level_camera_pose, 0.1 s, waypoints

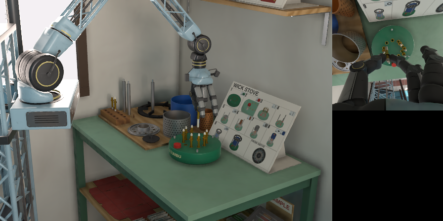R 146 711 1997, 2 100 -5, 40 -5 -92, 5, tips 0 -15 175, 30 95 176, 0 13 177, -30 95 177. Base. Camera 1717, 0 34 94, 100 -1 0
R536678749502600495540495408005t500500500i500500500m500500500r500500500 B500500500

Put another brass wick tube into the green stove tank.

R537687749502600495540495408000t500507497i500499500m500489495
